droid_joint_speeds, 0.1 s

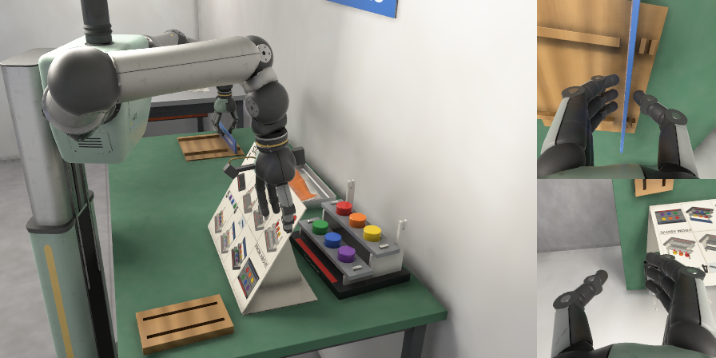R joints 139 61 -129 111 -81 19 27, 499 -366 1132, 13 4 -99, -31 95 0, 55, tips 0 -37 145, 23 35 147, 0 36 147, -23 35 146. L joints 85 88 -116 48 -66 20 -105, 261 813 880, 0 1 -100, 93 37 0, 21, tips 0 19 145, 23 -19 146, 0 -20 146, -23 -20 146. Torso joints 786. Base. Camera 493 -1230 1617, -2 90 -43, 100 3 1

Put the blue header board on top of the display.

[0.00, 0.00, 0.00, 0.00, 0.00, 0.00, 0.00, 0.56, 0.000, 0.000, 0.000, 0.000, 0.000, 0.000, 0.000, 0.000, 0.000, 0.000, 0.000, 0.000, -0.04, -0.01, -0.02, 0.00, 0.06, 0.04, 0.03, 0.82, 0.000, 0.000, 0.000, 0.000, 0.000, 0.000, 0.000, 0.000, 0.000, 0.000, 0.000, 0.000, 0.000, 0.000, 0.000, 0.00]
